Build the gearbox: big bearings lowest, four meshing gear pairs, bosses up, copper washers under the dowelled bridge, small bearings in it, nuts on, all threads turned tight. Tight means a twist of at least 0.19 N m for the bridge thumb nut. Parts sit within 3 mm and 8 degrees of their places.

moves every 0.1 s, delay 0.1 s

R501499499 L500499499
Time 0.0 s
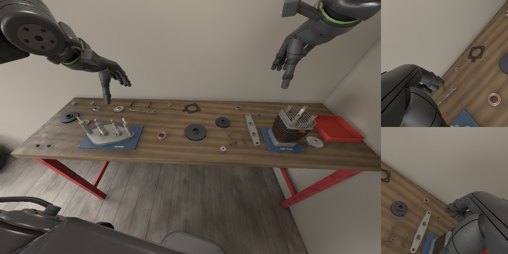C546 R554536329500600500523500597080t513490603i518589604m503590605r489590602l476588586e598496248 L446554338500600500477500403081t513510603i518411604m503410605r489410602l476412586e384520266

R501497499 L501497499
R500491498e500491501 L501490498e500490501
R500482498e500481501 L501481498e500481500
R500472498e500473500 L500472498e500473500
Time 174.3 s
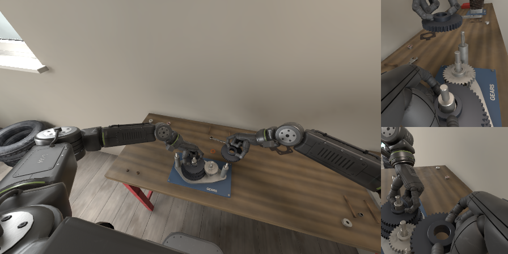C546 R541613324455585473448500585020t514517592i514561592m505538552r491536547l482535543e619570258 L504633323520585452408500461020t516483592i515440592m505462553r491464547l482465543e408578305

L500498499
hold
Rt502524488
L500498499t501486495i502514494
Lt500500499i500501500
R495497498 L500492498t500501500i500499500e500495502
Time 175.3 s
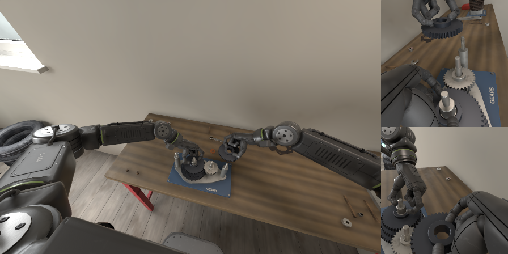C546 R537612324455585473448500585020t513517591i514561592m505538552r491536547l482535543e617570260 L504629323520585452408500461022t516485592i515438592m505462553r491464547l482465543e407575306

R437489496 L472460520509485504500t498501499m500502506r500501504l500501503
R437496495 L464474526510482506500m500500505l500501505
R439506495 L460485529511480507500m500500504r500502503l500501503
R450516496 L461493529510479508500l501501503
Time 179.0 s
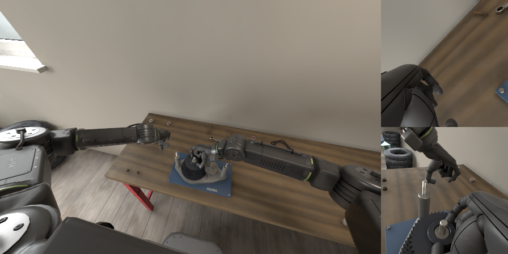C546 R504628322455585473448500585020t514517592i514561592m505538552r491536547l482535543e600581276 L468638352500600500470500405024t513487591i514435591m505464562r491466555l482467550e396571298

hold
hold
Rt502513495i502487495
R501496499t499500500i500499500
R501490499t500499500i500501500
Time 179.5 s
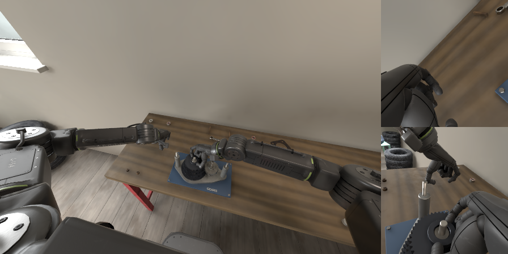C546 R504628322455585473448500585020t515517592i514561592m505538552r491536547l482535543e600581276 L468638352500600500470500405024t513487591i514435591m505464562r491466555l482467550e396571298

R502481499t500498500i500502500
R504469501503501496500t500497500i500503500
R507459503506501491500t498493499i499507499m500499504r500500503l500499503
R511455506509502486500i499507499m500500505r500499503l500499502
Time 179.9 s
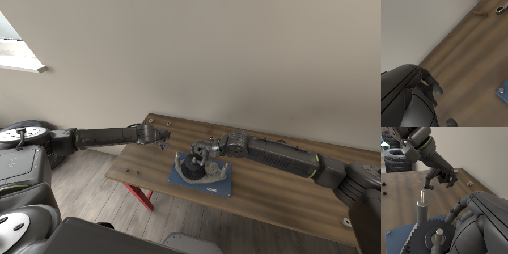C546 R505621323457587475448500586023t514515592i514563592m505538553r491536547l482535543e601578277 L468638352500600500470500405024t513487591i514435591m505464562r491466555l482467550e396571298

R515457509510502483500i499505499m500500506r500498506l501498505e501462511
R517460511510503481500t500499500m500500505r500499503l500499502
R518462512511503480500m500500504l501498503
R519463512511503480500m500499503r500500502l501499502
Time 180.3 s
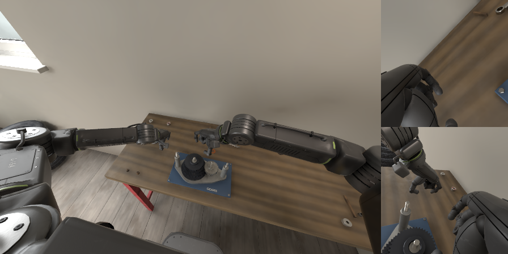C546 R510608327474596486451500587031t512510591i513569591m505537560r491534552l482533547e602567280 L468638352500600500470500405024t513487591i514435591m505464562r491466555l482467550e396571298

R520464512510503481500
R519467512508502484500m500500501
R516472510506501487500r500500502l500500501
R511482506504501492500
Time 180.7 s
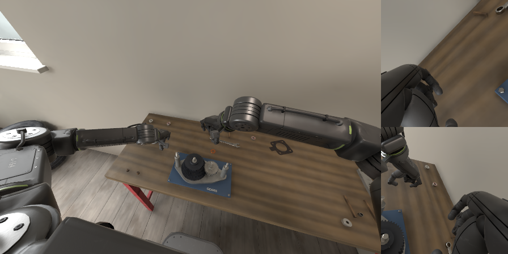C546 R517596332495600498453500589030t513510591i513569591m505536562r491534554l482532549e601555282 L468638352500600500470500405024t513487591i514435591m505464562r491466555l482467550e396571298

hold
hold
R501499499
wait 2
Rt500499501i500501502m500500501
Rt501496506i501505508m499501510
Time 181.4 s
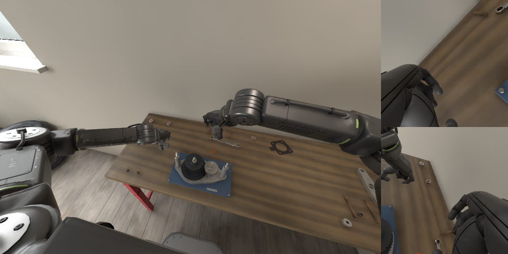C546 R519593333500600500454500589030t513510591i513569591m505537562r491534555l482532550e600552283 L468638352500600500470500405024t513487591i514435591m505464562r491466555l482467550e396571298

Rt503490511i502512512m499509527
Rt501484511i504516510m499533539
Rt501484506i506513505m501550532
Rt500490502i505506501m501540515
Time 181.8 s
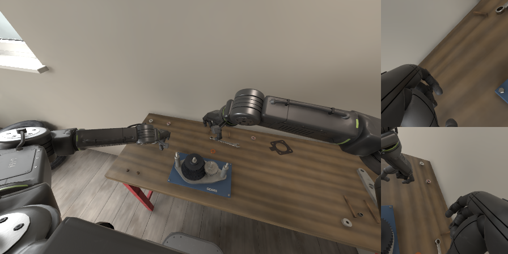C546 R519593333500600500454500589051t515500602i514583603m504545590r491534555l482532550e600552283 L468638352500600500470500405024t513487591i514435591m505464562r491466555l482467550e396571298

Rt498496500i503502500m501524502
Rt498498500m500509500
Rm500505500
hold
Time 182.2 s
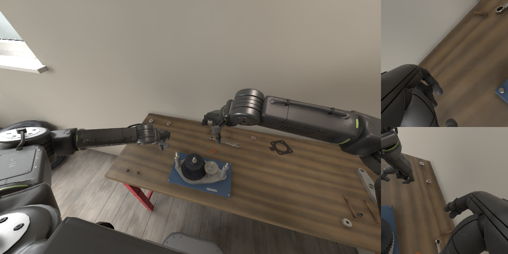C546 R519593333500600500454500589080t513490603i519590604m505588605r491534555l482532550e600552283 L468638352500600500470500405024t513487591i514435591m505464562r491466555l482467550e396571298

B500498499
B502494496
B504486492
B507478487
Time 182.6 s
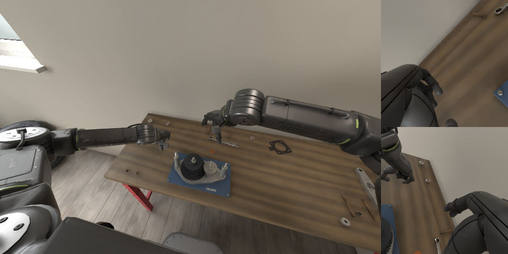C546 R520593333500600500454500589080t513489603i520590604m505590605r491534555l482532550e601552283 L469638352501600500470500405024t513487591i514435591m505464562r491466555l482467550e396571298

B508471483
B510465478
B512458474
B514451471
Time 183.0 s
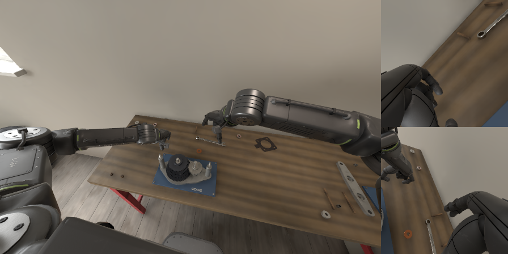C546 R520593333500600500454500589080t513489603i520590604m505590605r491534555l482532550e598552283 L469638352500600500470500405024t513487591i514435591m505464562r491466555l482467550e394571297

B515446468
B516441464
B517437461
B518433460
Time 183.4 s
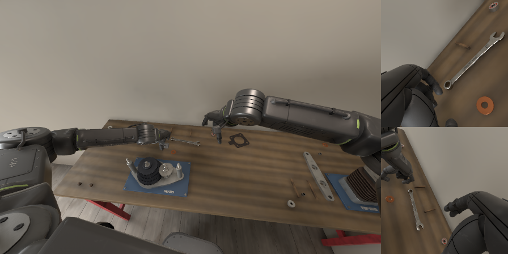C546 R520593333500600500454500589080t513489603i520590604m505590605r491534555l482532550e597552284 L469638352500600500470500405024t513487591i514435591m505464562r491466555l482467550e392571296

B518430458
B519428457
B519427456
B520426456
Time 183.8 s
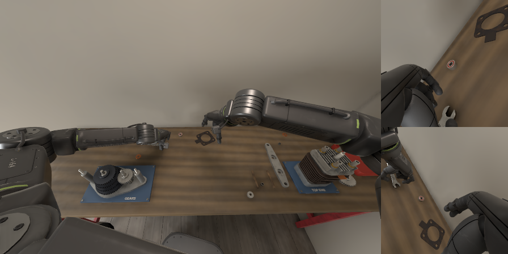C546 R520593333500600500454500589080t513489603i520590604m505590605r491534555l482532550e596552284 L468638352500600500470500405024t513487591i514435591m505464562r491466555l482467550e391571296

B519426455
B519428456
B518430458
B518433460
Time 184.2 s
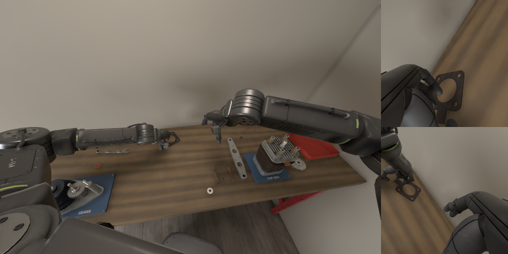C546 R519593333500600500454500589080t513489603i520590604m505590605r491534555l482532550e595552284 L468638352500600500470500405024t513487591i514435591m505464562r491466555l482467550e390571296

B517436461
B517440463
B515445467
B514450470
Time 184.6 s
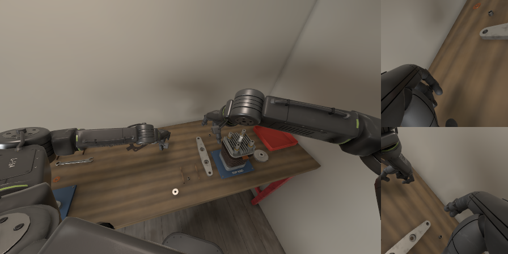C546 R519593333500600500454500589080t513489603i520590604m505590605r491534555l482532550e596552284 L468638352500600500470500405024t513487591i514435591m505464562r491466555l482467550e391571296

B512456474
B511463477
B508470482
B507477486
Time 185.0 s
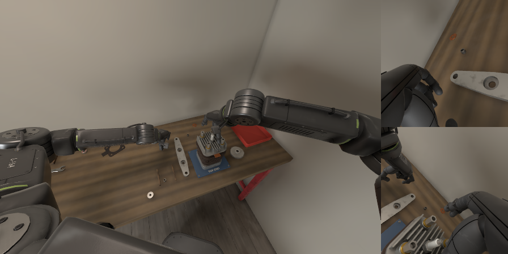C546 R519593333499600500454500589080t513489603i520590604m505590605r491534555l482532550e597552283 L468638352500600500470500405024t513487591i514435591m505464562r491466555l482467550e393571297

B505484491
B503492495
hold
hold
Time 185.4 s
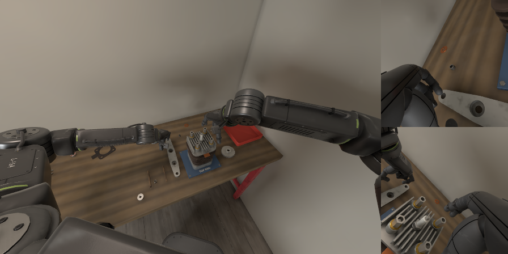C546 R519593333499600500454500589080t513489603i520590604m505590605r491534555l482532550e599552283 L468638352500600500470500405024t513487591i514435591m505464562r491466555l482467550e395571298

hold
hold
hold
hold
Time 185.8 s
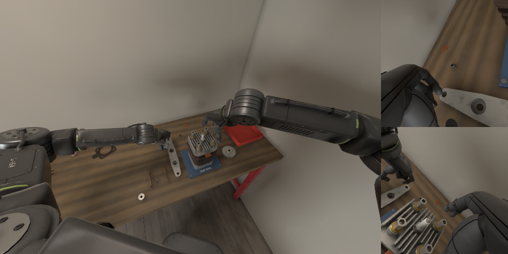C546 R519593333500600500454500589080t513489603i520590604m505590605r491534555l482532550e601552283 L468638352500600500470500405024t513487591i514435591m505464562r491466555l482467550e396571298

hold
hold
R508494503t500505501i500497501m500496500
R518489508t500509503m500497501
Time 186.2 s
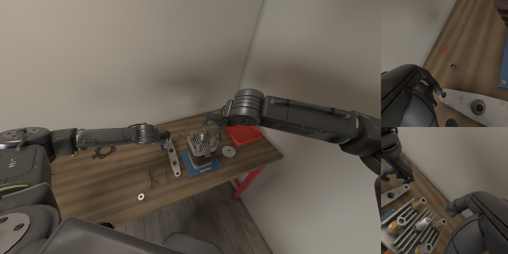C546 R519593333500600500454500589080t513489603i520590604m505590605r491534555l482532550e600552283 L468638352500600500470500405024t513487591i514435591m505464562r491466555l482467550e396571298

R535487516t500522503i500491502m500491501r500500499l500501499
R548492522t500504501i500498501m500499500r500500501l500501500
R555503525t500495499i500499500m500499499l500500501
R555515525r500500501
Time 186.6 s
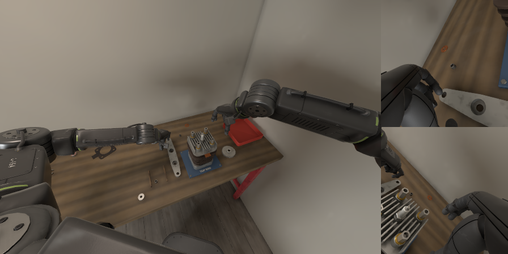C546 R531590339500600500454500589069t513503606i520584606m505584606r491534555l482533549e605551279 L468638352500600500470500405024t513487591i514435591m505464562r491466555l482467550e396571298

R546532521t500494499
R536547516e509522489
R525558511e504526493
R518563507500499500500e500528496
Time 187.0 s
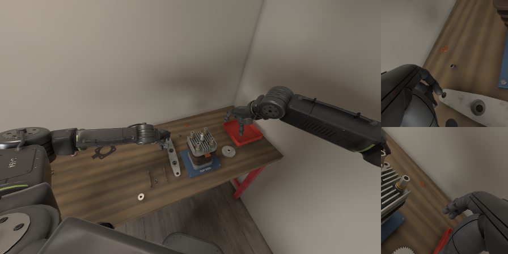C546 R546601347499600500454500589078t513494605i520584605m505584605r491534556l482532550e610556273 L468638352500600500470500405024t513487591i514435591m505464562r491466555l482467550e396571298

R512565505e497530498
R508567503e494530500
R505566501e492530501
R503564500501500499500e490529502
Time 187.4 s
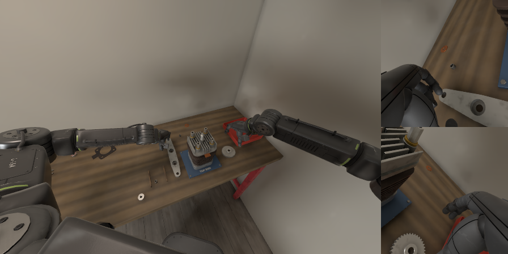C546 R550623349499600499453500588078t513494605i520584605m505584605r491534556l482532550e610566272 L468638352500600500470500405024t513487591i514435591m505464562r491466555l482467550e396571298

R502555499
R501543499
R501526499
R500512499
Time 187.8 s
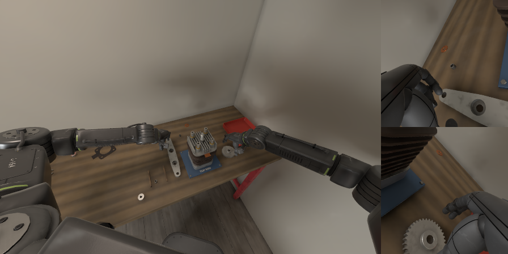C546 R551641349500600500453500588078t513494605i520584605m505584605r491534556l482532550e607575272 L468638352500600500470500405024t513487591i514435591m505464562r491466555l482467550e396571298

hold
hold
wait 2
R500505499
R500511499
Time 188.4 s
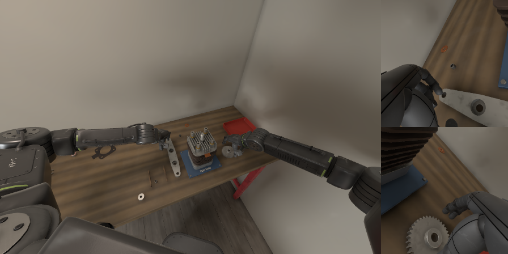C546 R551643349500600500453500588078t513494605i520584605m505584605r491534556l482532550e606576273 L468638352500600500470500405024t513487591i514435591m505464562r491466555l482467550e396571298

R500515499
R500514499t500502500i500498500m500496500
R500510499t500504500i500495500m500494500
Rt500504500
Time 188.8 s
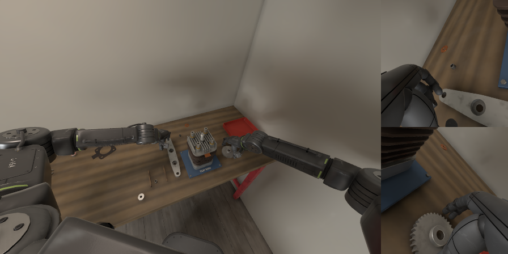C546 R551648349500600500453500588077t513494605i519584606m505584605r491534556l482532550e605579273 L468638352500600500470500405024t513487591i514435591m505464562r491466555l482467550e396571298

R500502499t500504500i500496500m500494501
Rt500504500i500496500m500495501
Rt500504500i500496500m500495500
Rt500499500i500496500
Ri500501500m500495500
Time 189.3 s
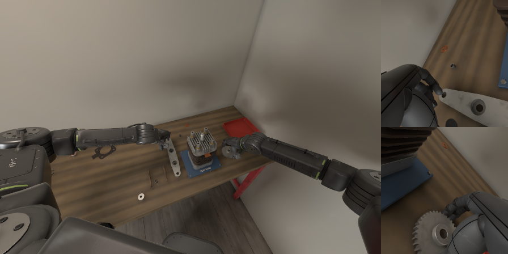C546 R551649349500600501453500588064t513499605i519576605m505576605r491534556l482532550e605579273 L468638352500600500470500405024t513487591i514435591m505464562r491466555l482467550e396571298

Rt500507501i500498500m500497500r500500499l501500499
Rt501516501i500494501m500494500r500500497l501500498
Rt501523499i500490500m500490499
R500495499t501520499l501500498 L501493500
R500487499i499490500m500489499r500500498l501500498 L501482501
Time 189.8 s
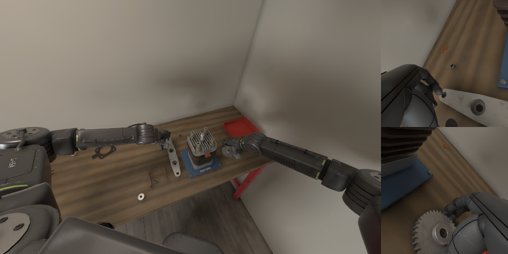C546 R551649349500600500453500588061t513502605i520576606m505576605r492534554l482533548e605579273 L468638352500600500470500405024t513487591i514435591m505464562r491466555l482467550e396571298

R500472499500501500500r500500498 L505467508
R500455499500502500500r500500498l500500498 L511455517
R500441499500504500500r500500498l500500498e511472500 L518453530
R499433499500505500500e510468501 L525460543
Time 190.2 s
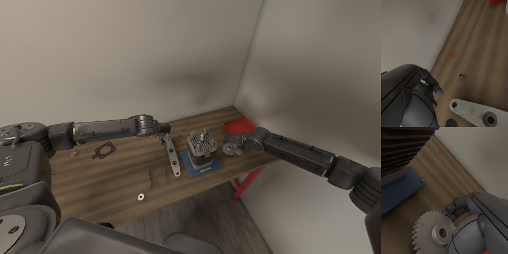C546 R551640349500600500454500589061t513502605i520576606m505575605r492534551l483533546e606576272 L470627356500600500470500405024t513487591i514435591m505464562r491466555l482467550e396568299

R498430499500505501500r500500498l500501498e508467502 L529473552
R497430499500506501500e506468502 L533484557
R495430498500506500500 L533496559
R493430498500507500500t500519500r500501498l500501499 L533505559501499500500
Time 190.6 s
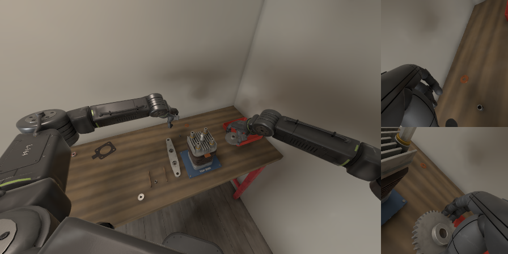C546 R550617349500600500460499592061t513502605i520576606m505575605r492534549l482533544e610566272 L480619374500600499470499405024t513487591i514435591m505464562r491466555l482467550e407566309

R487434497499506500500 L531518555
R477440496499506500500 L528531550
R463454494500506500500e482477520 L523545540e559519513
R449472491500506500500e474483526 L516557529
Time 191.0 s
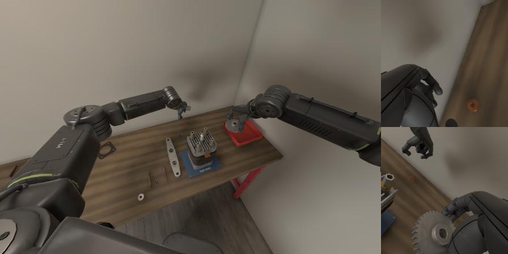C546 R544596348500600500467500594061t513501605i520576606m505575605r492534548l482534543e609557274 L490625392500600499470499405024t513487591i514435591m505464562r491466555l482467550e426569318

R439487490500506500500e465489531 L509558518
R434495489500506500500e458488533 L504552508
R438498490500505500500e458480529 L501537502
R448498491e464476522 L500521499
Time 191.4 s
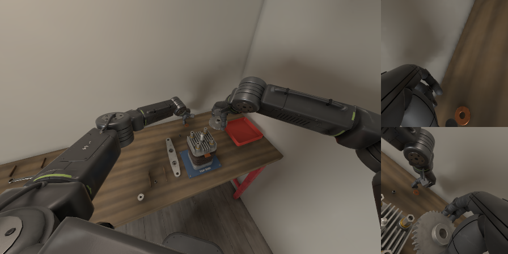C547 R525591345500600500474500597061t513501605i520576606m505575605r492534548l482534543e599551283 L493643399500600499470499404024t513487591i514435591m505464562r491466555l482467550e442576319

R465499493500502500500e474480514
R482498495e486489507
R494499497e494497503
Re498500501
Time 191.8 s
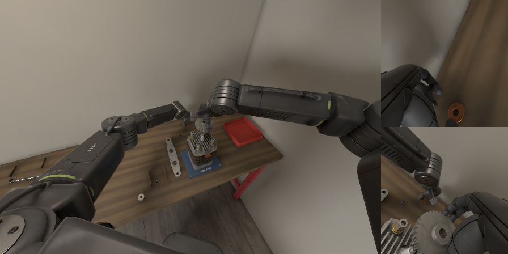C546 R513591343500600500476500597061t513502605i520576606m505575605r492534548l482534543e589544289 L494647399500600500471500404024t513487591i514435591m505464562r491466555l482467550e445579318

L500499498
hold
hold
hold
